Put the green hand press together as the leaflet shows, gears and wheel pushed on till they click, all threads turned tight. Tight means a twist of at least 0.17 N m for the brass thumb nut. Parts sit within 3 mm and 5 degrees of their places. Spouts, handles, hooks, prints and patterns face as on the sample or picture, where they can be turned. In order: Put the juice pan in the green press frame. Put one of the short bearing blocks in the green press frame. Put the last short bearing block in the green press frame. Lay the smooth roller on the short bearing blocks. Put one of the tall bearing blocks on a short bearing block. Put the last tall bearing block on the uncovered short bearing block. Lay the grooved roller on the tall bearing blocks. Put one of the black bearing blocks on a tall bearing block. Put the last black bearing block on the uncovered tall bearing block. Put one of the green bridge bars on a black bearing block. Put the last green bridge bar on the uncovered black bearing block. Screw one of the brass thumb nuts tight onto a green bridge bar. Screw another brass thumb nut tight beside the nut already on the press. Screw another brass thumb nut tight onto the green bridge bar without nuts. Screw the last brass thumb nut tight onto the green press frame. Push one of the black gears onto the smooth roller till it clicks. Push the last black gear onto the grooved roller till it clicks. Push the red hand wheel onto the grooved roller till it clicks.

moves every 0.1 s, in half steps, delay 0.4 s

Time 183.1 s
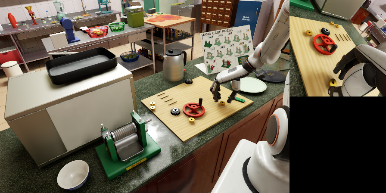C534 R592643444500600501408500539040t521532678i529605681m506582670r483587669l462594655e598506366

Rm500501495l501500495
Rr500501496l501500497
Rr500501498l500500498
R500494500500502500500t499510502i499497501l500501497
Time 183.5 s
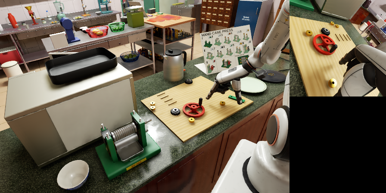C534 R592643444500600501408500539096t522486676i522645678m509561610r486555599l470555591e598506366

R503484501499506498500t499515502i499491501
R506476501496514498500t500516501i500490500
R511482505494530494500t500511500i500492499
R518492509492546491500t500510500
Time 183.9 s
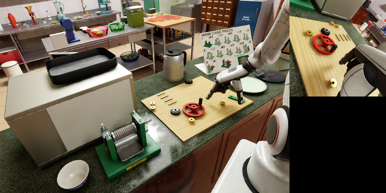C534 R592643444500600501408500539097t522485675i522644678m509562606r486557594l470555586e598506366

R522498512489554491500t500512500i500494499
R522500512488554489500t500511500i500489500
R522502512491554489500t500510500i500489500
R522504512493552490500t500508497i500488500
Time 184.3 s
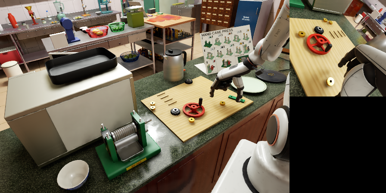C534 R594639445503600497416504554071t521504677i521631679m509562606r486557594l470556585e596503363

R521506510495550489500t500509491i500489493
R520504508498548489500t500509484i500488486
R517502508501542490500t500505488i502488480
R516504506501538490500t501503491i502490486
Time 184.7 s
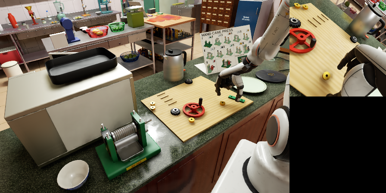C534 R599640447506599486445514582052t521518677i521619678m509562606r486557594l470556585e594501360

R515504504502536492500t502507493i502492494
R513502506502530492500i500498499
R512500504504526492500t500504497i500497500
R509502503504522492500t500501499
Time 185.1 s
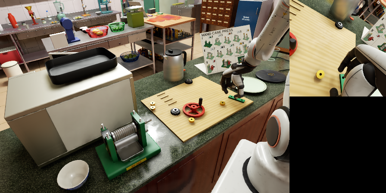C534 R604641448506598482477519595032t522528661i523601659m509562606r486557594l470556585e591500359

R508502502504520495500
R508502502504518495500t501503500
R507502500502516496500t500503499i500498499m500500499
R506500501502514496500t500501500i500499500m500500499
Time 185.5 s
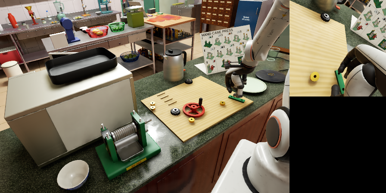C534 R607642450506598482500518598023t523535655i524596657m509562606r486557594l470556585e590499358

R507500500502514496500t500501499i500499499
R506500498504514495500t501502500i500501500m500500501
R504500499504514495500
R504500502504514495500
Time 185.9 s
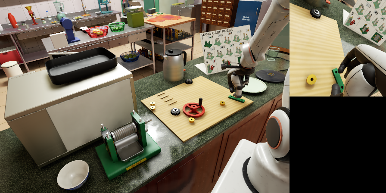C534 R608642450506598483514516598019t524537655i524594656m509562605r486557594l470556585e589499358

R507500503502516496500
R508500502505516497500
R508500502507518496500
R508502502506524494500
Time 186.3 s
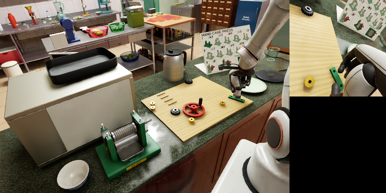C534 R610643451507599485524513596018t524539655i524595656m509561606r486557594l470556585e588499358

R512504504507530493500
R515506504509536492500
R515508504511540491500
R515510504509536489500
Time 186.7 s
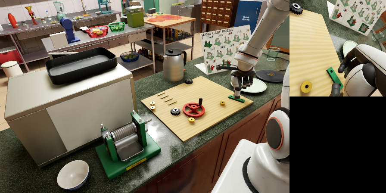C534 R612643451508599488540508591018t524539655i524595656m509562606r486557594l470556585e586500359

R511514502507524493500
R506514501504514495500
hold
hold
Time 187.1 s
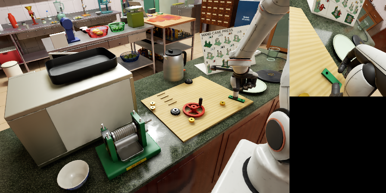C534 R615645453511599492563499578018t524539655i524595656m509562606r486557594l470556585e584502364

R501500497
hold
hold
R499502498
